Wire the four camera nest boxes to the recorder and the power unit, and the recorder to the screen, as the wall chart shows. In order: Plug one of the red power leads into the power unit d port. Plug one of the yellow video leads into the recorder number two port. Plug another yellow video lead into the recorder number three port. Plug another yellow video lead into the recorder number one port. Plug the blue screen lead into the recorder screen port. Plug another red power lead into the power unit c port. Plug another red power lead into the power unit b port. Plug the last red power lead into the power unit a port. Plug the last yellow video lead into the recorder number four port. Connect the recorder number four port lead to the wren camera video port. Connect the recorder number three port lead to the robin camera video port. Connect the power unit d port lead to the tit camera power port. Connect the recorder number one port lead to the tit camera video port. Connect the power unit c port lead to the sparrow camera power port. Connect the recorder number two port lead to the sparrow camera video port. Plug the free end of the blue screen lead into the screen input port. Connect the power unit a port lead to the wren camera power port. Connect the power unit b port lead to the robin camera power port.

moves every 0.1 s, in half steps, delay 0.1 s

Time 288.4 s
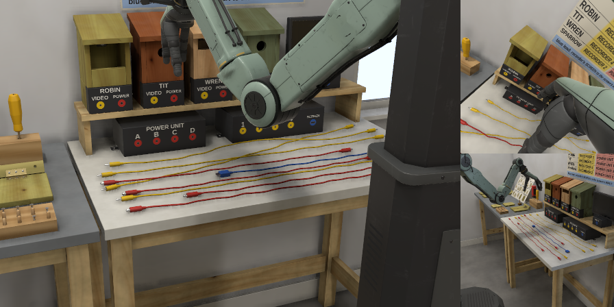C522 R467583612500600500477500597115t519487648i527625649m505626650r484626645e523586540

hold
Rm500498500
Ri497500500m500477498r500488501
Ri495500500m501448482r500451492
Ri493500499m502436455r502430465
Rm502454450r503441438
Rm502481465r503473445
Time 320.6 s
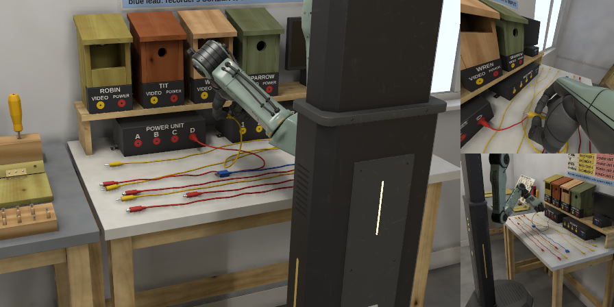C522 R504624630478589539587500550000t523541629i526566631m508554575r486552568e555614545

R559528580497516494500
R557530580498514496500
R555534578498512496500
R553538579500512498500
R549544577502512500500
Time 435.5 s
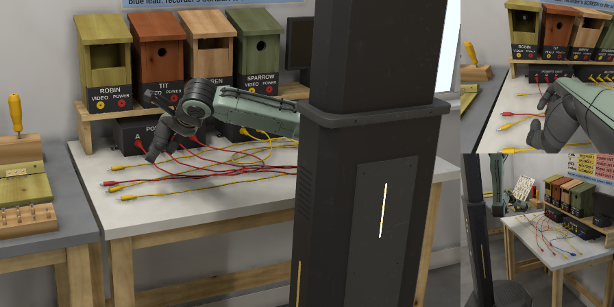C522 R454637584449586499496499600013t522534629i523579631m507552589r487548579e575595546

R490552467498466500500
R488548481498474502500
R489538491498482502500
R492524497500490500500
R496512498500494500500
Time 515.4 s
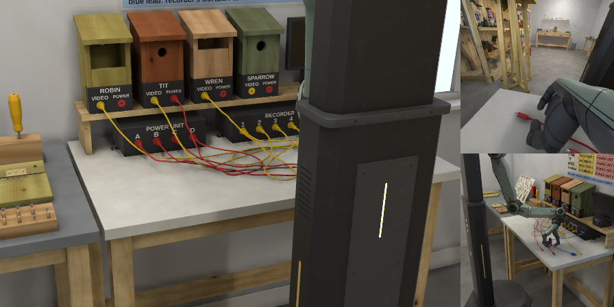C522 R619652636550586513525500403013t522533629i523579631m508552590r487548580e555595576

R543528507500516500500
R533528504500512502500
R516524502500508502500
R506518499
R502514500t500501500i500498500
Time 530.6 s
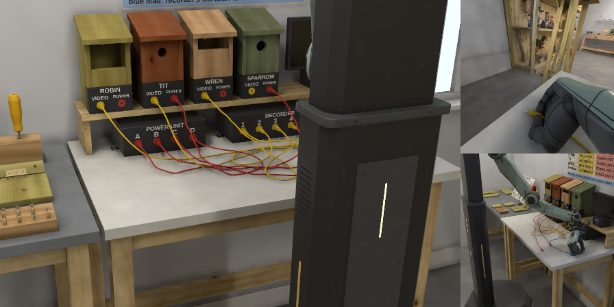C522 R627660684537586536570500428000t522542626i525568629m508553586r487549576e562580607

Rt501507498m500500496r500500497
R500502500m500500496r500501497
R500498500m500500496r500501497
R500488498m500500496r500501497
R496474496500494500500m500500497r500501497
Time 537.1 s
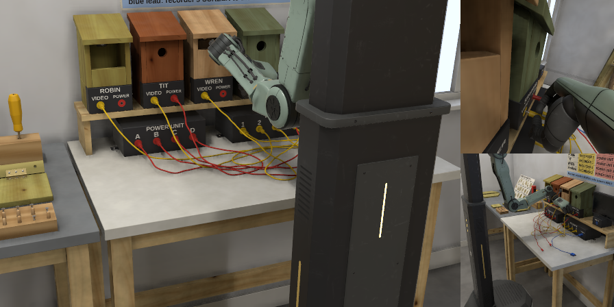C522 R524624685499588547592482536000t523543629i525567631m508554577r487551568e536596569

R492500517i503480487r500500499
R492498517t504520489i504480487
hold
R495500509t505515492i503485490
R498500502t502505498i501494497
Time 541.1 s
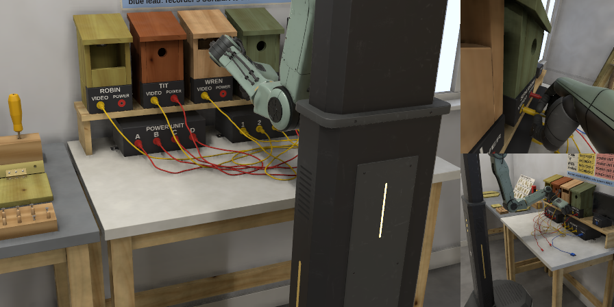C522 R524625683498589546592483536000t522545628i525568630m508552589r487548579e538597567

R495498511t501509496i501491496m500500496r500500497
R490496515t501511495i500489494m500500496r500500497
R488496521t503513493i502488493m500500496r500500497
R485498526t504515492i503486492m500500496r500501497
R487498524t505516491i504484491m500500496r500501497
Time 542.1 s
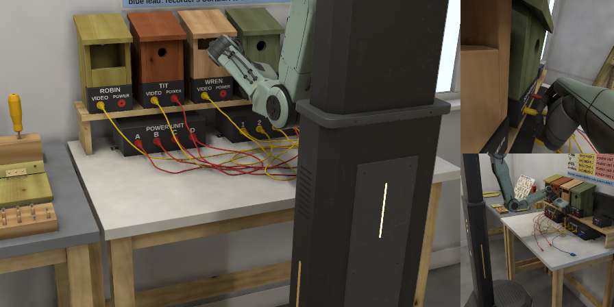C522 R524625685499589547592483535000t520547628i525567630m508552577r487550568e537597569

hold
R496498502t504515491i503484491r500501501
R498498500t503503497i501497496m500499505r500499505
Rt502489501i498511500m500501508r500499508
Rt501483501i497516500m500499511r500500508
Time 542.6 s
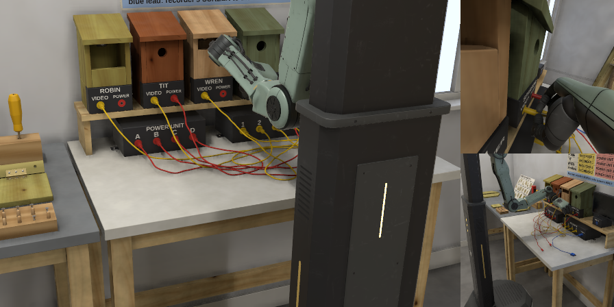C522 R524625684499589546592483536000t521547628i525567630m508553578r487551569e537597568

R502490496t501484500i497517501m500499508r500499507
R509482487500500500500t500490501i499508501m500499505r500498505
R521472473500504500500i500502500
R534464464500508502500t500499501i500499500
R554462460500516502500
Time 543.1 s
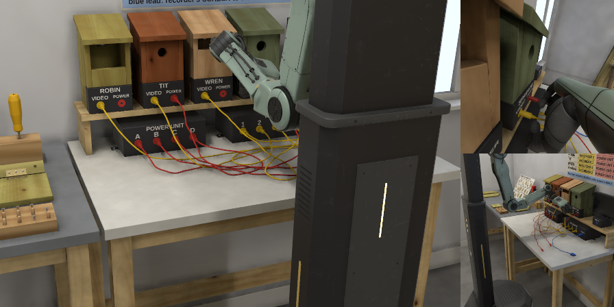C522 R527620680499588547592483534020t522529629i523584630m508552589r487548580e539597565

R574466461500524504500
R585478470500528504500
R592488478500532504500
R593494483500534504500
R593496483502536504500
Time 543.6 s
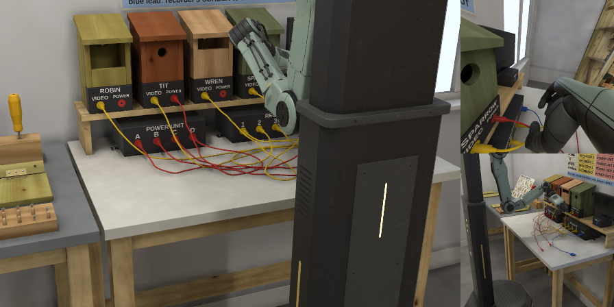C522 R549613672506588547599488511019t522529629i523583630m508552590r487548580e543598562

R593498483502536504500
R595498483502536504500
R595500483502536504500
R593504483502536502500
R593512483502536502500
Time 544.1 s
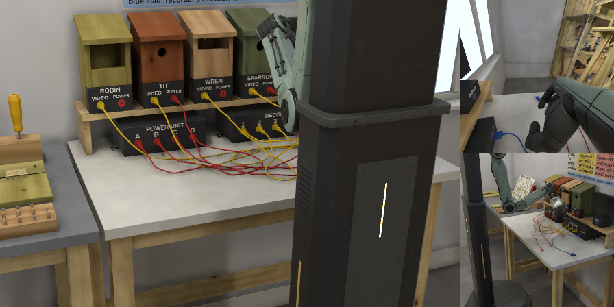C522 R575613666517588545597493478019t522529629i523583630m508552590r487548580e545598565

R593520483504534502500
R591530484504534502500
R587540484504532502500
R581550487504530502500
R577558487502530502500
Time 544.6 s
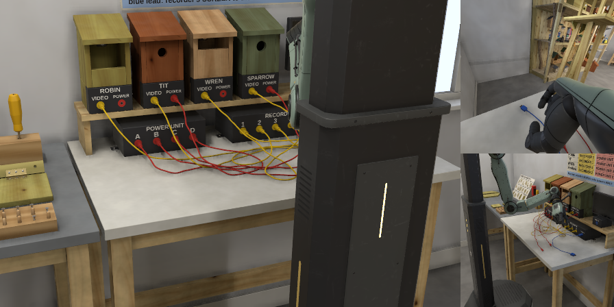C522 R600621662528587542586497449019t522529629i523583630m508552590r487548580e549597568

R571564490502528500500
R566570495504524500500
R560576499504520500500
R553578502502516500500
R539568506502510500500
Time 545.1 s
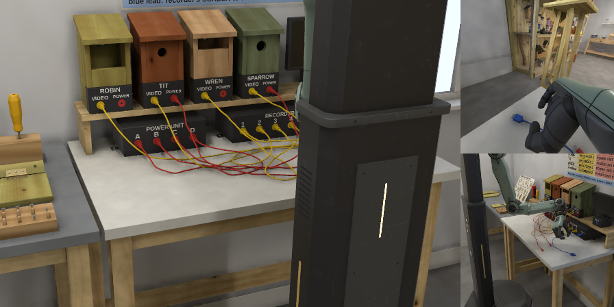C522 R619640660536586537572500431019t522529629i523583630m508552590r487548580e553595575

R525554509
R513534509500502500500
R506516503
R502506500
R500502500
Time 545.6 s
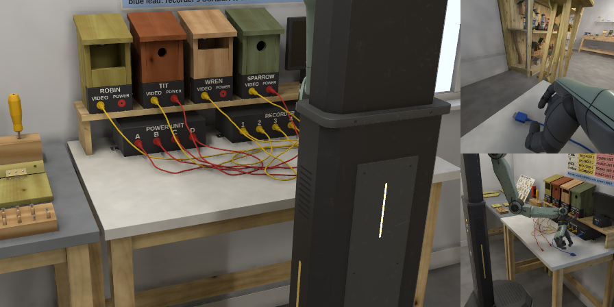C522 R624650661537586536570500428019t522529629i523583630m508552590r487548580e555594578

hold
hold
R509506509
R520514520
R529522527500498500500
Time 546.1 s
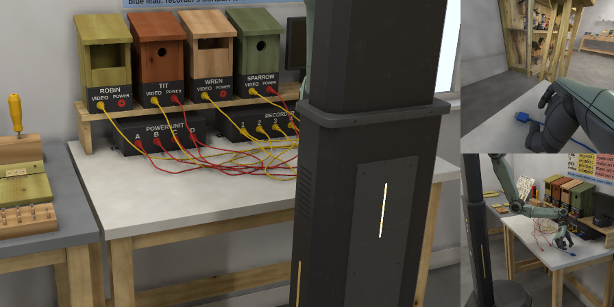C522 R626652663537586536570500428019t522529629i523583630m508552590r487548580e556593581

R531526529
R524526519500498500500
R513522511
R502518504
R500516500t500502500i500498500
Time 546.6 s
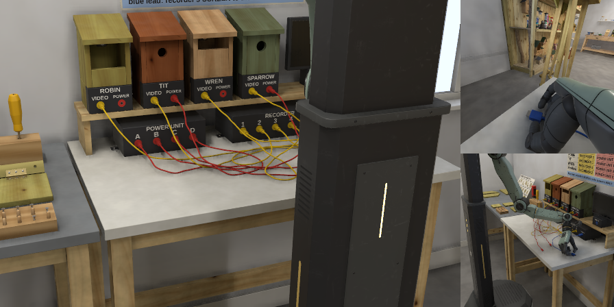C522 R632659668537586536571500429019t522529629i523583630m508552590r487548580e560590588

R500512498t500505500i501495500
R500506500
Ri500495500
Ri500495500
Rt499502500i500495500
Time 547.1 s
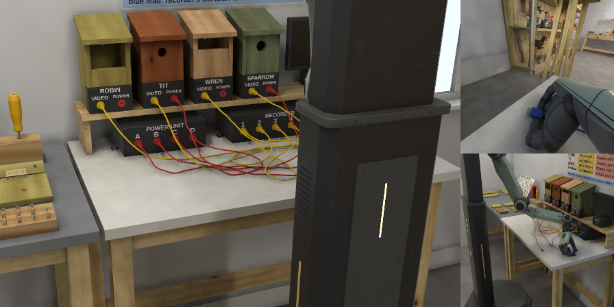C522 R631660668536586537571500429012t523533629i523577630m508552590r487548580e560590588

Rt499503500i501495500
Rt499504500i501495500
Rt499504500i501495500
Rt499501499i500499499
Rt499504499i500496498m500500498r500501498
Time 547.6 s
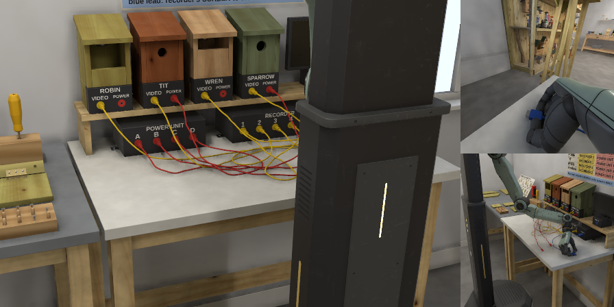C522 R632660668536586537571500429007t523536629i524572631m508552590r487548580e560590588

Rt500506498i501494497m500499496r500500496
hold
R500498496m500500496r500500496
R500490496500498500500t499506498m500500496r500500497
R498474496500494500500t499505498m500500496r500500497
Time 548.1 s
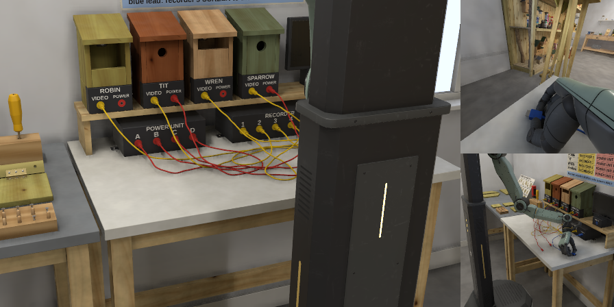C522 R632659668536586537571500430006t523537628i524572631m508552584r487549574e560591587

R493460491500490500500t499503499i500496499m500500496r500501497
R486452485500482500500t500502500i500497499r500501497
R484452482500478500500t500502499m500501498r500501498
R486462485500480500500t501503499i501496498r500501499
R491476489500486500500i501495497m500501498r500501499
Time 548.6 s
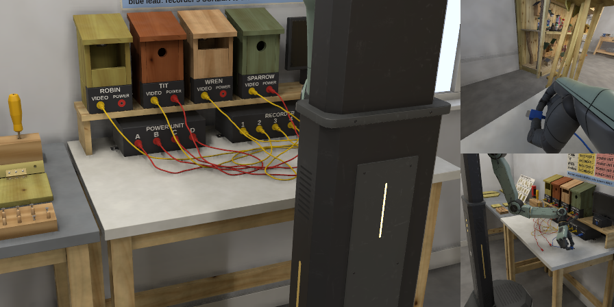C522 R628647664529586542581500442007t522536629i524572631m508553579r487550571e556595574

R495488494500492500500i501496498r500501498
R498494498502494498500t500502499m500501500r500501500
R498498498m500500501r500500501
R500498498500500500500i500497499m500500502
Rr500499501
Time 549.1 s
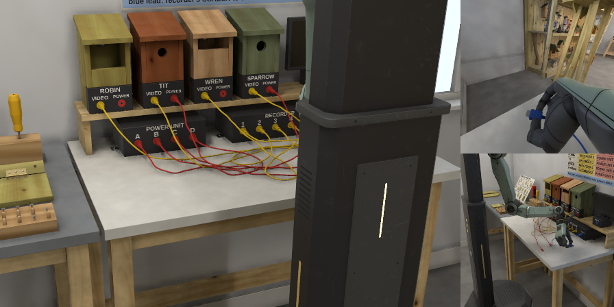C522 R627645664528586543584500446007t523536629i524572631m508553579r487551570e555596571

hold
hold
hold
R496480504500492500500
R491458511500484500500t500505498i501494497m500500501r500500501
R481444528500476500500t500508497i502491496m500499500r500501500
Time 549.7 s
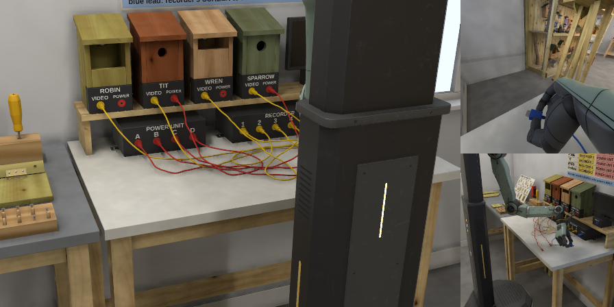C522 R627644664527586544585500448007t523536629i524572631m508553580r487550571e555596571

R469438550500470500500t500509496i502490495m500500498r500501498
R459442565500468500500t501510496i502490495m500500497
R454452572498468500500m500501497r500501497
R450458576500466500500m500501498
R448466576500466502500t501512495i502488494
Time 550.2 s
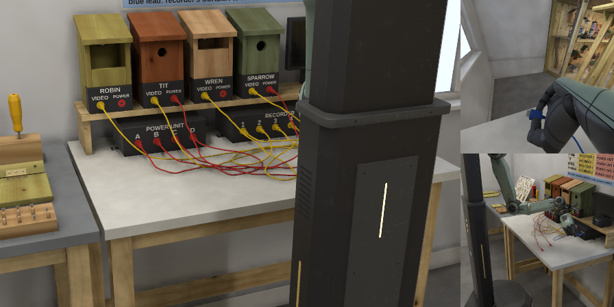C522 R616627681513586549597500476006t523537628i524572631m508554577r487551568e554595576

R448476570500466502500t501514494i502486492m500500499
R447484564500464500500t501516493i503484491
R446490560500464500500t502518492i504482490
R444492557500466500500t502520491i504481489
R438494553502470502500t502521490i504480488
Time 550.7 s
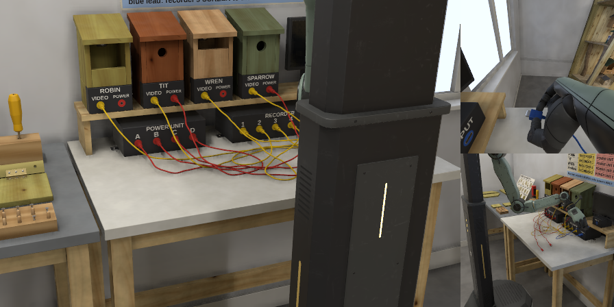C522 R601622700496587549600500509006t523537629i524572631m508554576r487552568e554593583

R435496552502476502500
R451506550500482500500
R471518544500486500500
R485516530
R494508515500496502500
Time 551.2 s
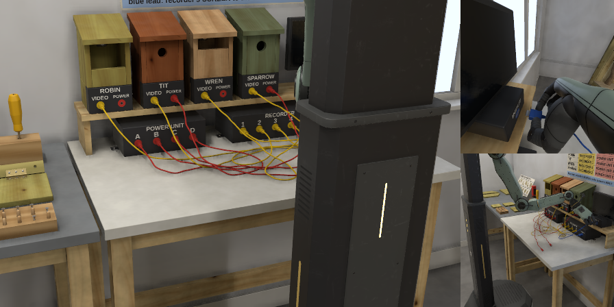C522 R587623713487587548596500528006t523538629i525572631m508554576r487552568e553590590

R498502504t502518491i503481488
Rt501514493i501485491m500501499r500501499
Rt501510496i502489494m500501498r500501498
Rt501509496m500500499r500500499
hold
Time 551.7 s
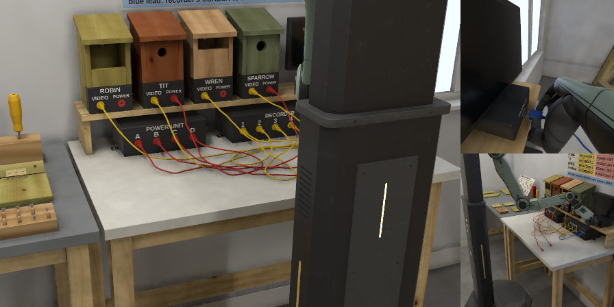C522 R587624714486587548596500529007t523537629i524572631m508555575r487553566e554590591

hold
R500500500
hold
R498500504
R499500508
R499500508
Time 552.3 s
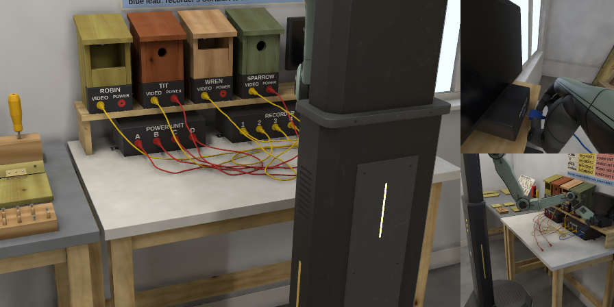C522 R587624715486587548596500529007t523537629i524572631m508554575r487552566e554589591

R498500504
R496500504
R498500504
R501500506
hold
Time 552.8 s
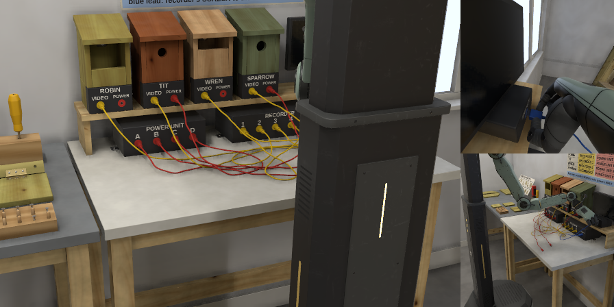C522 R586624716485587548596500529007t523537629i524572631m508554575r487552566e554589592

R496498502t501511496i502488494m500500501r500500501
R494498503t502513495i503486493
R496500504t502515493i503484491
R501500506t503517492i504483490
R499500506t503519491i504481488
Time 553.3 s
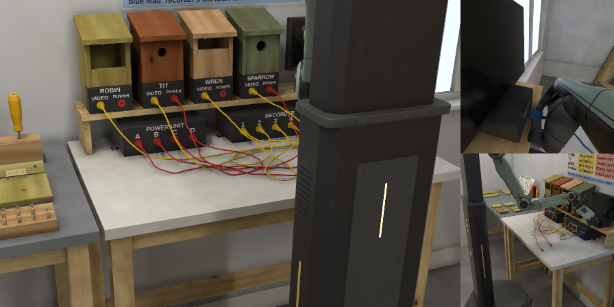C522 R586624717486587548596500528006t522537628i527571631m508554576r487552567e554589593

R494500505t503520490i502480487
R494498505i496481488
Rt505520491
hold
hold
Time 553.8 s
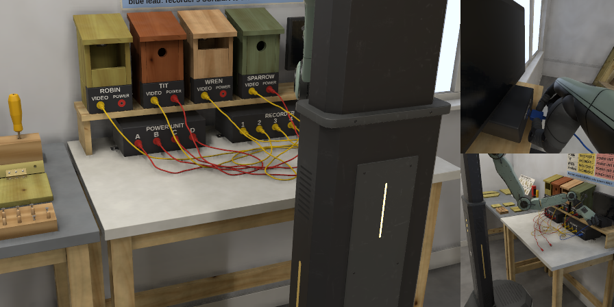C522 R586624717485587548596500529006t521537629i525571631m508554576r487552567e553589593

hold
hold
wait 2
R501500506500498500500
R499500508
R497498510
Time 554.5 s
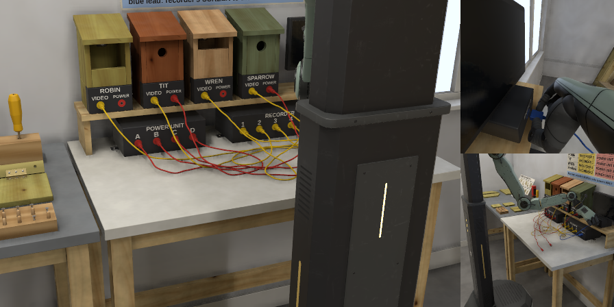C522 R586624717485587548596500529006t521537628i525571631m508554576r487552567e554589593

R496498515
R492500519
R491500523
R493500523
R494502519
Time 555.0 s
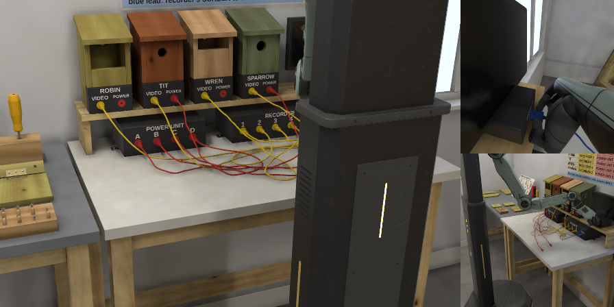C522 R585624719485587548596500529006t520537628i525571631m508554576r487552567e554588595

R494500517t505520490
hold
R496500515
R497500510
hold
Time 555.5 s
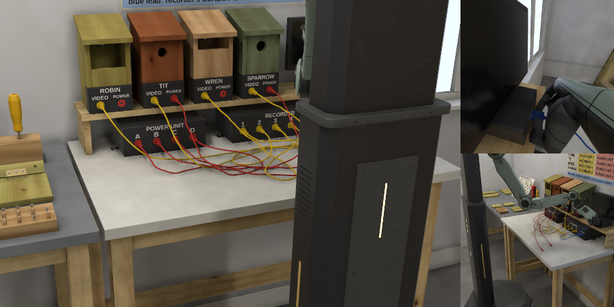C522 R585624719485586548596500529006t520537628i524571631m508554576r487552567e554588595

hold
hold
R497500508t503511496i502489495
R499500506t500500499i500499500
Rt500499500i500501500
Rt500499500
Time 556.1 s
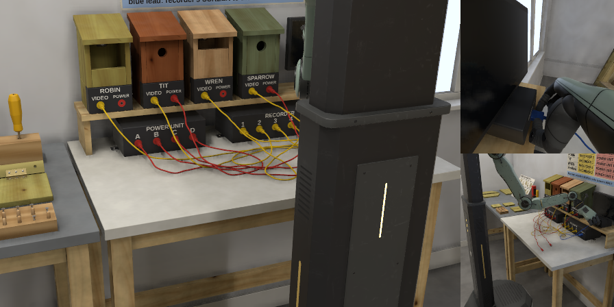C522 R585624719485586548596500529006t519537628i525572631m508554576r487552567e554588595

Rt501499500
R500500500t501498500i500501500
R503492492500504498500t500495501i499505499m500500501r500500501
R506484483500508498500t502495501i499507499m500499506r500498505
R508474465498514500500t502497500i499505499m500500507r500499506
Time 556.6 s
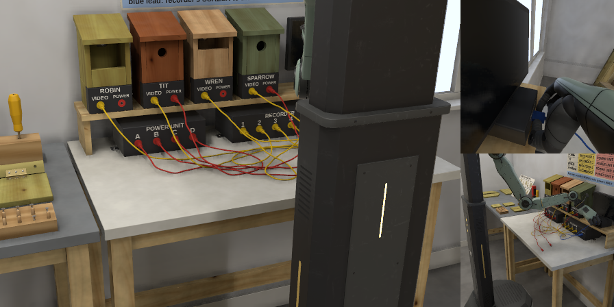C522 R585623719486587548596500528011t520534628i524575631m508554576r487552568e553588595

R512468446498520500500t502501500i499502500m500500507r500499506
R514470426498526498500t501503500i500499500m500500507r500499506
R514478410498530498500i500499500m500499506r500498505
R507490405498532498500r500498504
R501500401498532498500m500499502
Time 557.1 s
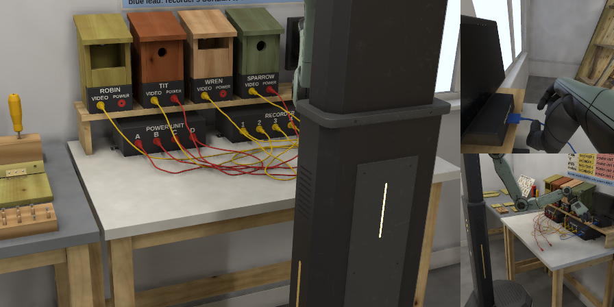C522 R589616702497587549600499508014t522533629i523579631m508553587r487549577e551592586

R495504400500532500500
R489504399502532500500r500500501
R485504399500532500500
R483504399500534500500
R483512403500534500500
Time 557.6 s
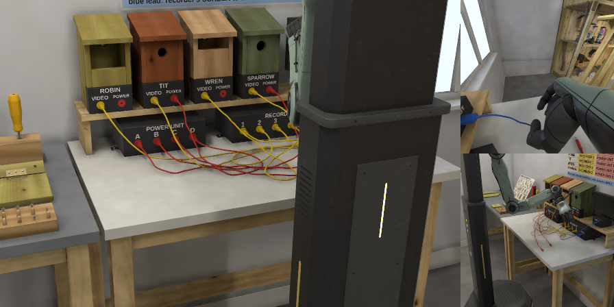C522 R587616672514586549597499474012t522534629i523579630m508552589r487548580e547598565

R485522405500534500500
R489534407500534500500
R494544410500534500500
R497554416500534500500
R501564421500532502500
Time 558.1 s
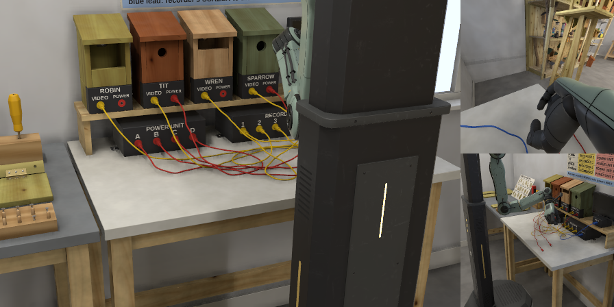C522 R585624646529585543583500445012t522534629i523579630m508552589r487548580e547599551

R502572429498532502500
R505574439498534502500
R507576455500536500500
R509576469498534500500
R508562485498528502500
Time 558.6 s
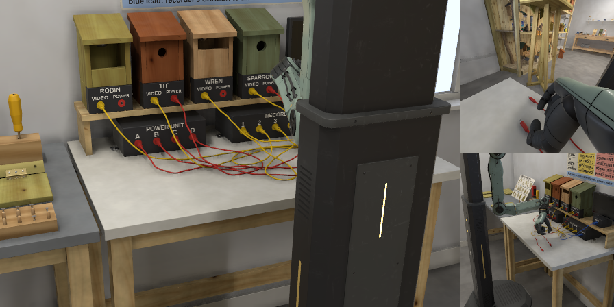C522 R586644629541585533561500421012t522534629i523579630m508552589r487548580e547599547

R507544495498522502500
R504528500498512502500
R502514500498506500500
hold
R500500500
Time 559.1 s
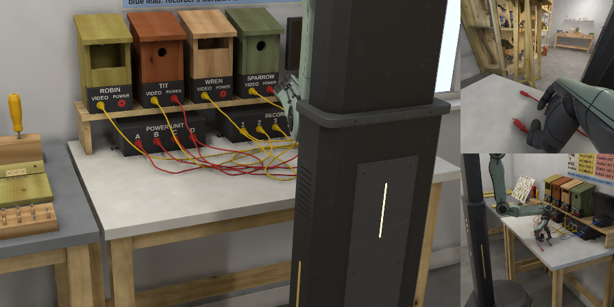C522 R588653627545585525549500413012t522534629i523579630m508552589r487548580e547599552

hold
hold
R511504525500504502500
R517510546500510502500
R515520547500510500500
R512526533500506500500
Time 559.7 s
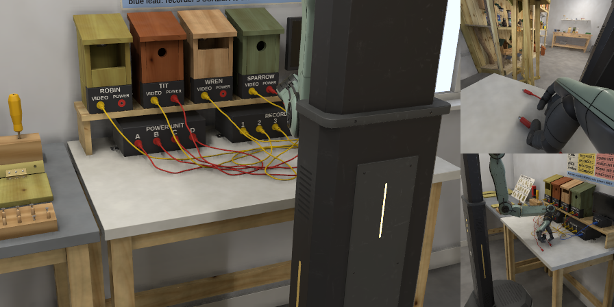C522 R590655634546586523545500411012t522534629i523579630m508552589r487548580e547598562

R506522515
R500516502t500502500i500498500
R500510498t500505500i500495500
R500506500
Ri501495500
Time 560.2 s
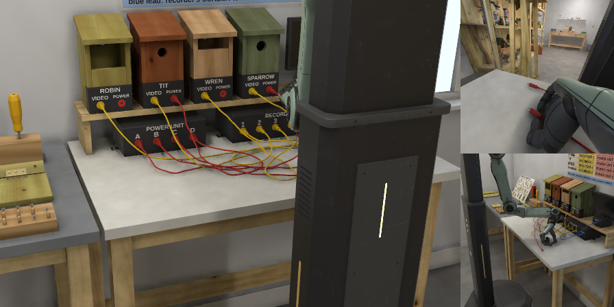C522 R592660637546586523544500410008t523536629i524576631m508552589r487548580e547598566

Ri500495500
Ri500495500
Rt499502500i500495500
Rt499503500i500495500
Rt499504500i500495500
